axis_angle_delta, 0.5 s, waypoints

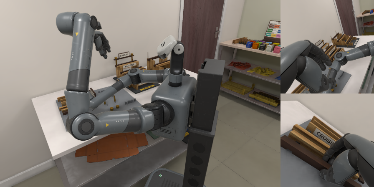R 718 10 29, 25 -11 -96, 78 -56 27, 18, tips 16 30 123, 25 64 125, 6 65 125, -14 64 121. L 344 138 496, -20 -34 -92, -37 89 -25, 29, tips 17 -24 123, 26 -70 125, 6 -70 124, -15 -70 121. Base. Camera -149 808 728, 38 -79 -48, -91 -42 -3

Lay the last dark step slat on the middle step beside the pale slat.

right position: 0.0 0.0 0.0; gripper: 0.0; thumb: 0.1 1.5 -0.3; index: 0.0 -0.8 -0.2; middle: 0.0 -0.7 -0.1; ring: 0.0 -0.6 -0.1
left position: 0.0 0.0 0.0; gripper: 2.9; thumb: 0.0 0.0 0.0; index: 0.0 0.1 0.0; ring: 0.0 0.0 0.0
base: 0.0 0.0 0.0
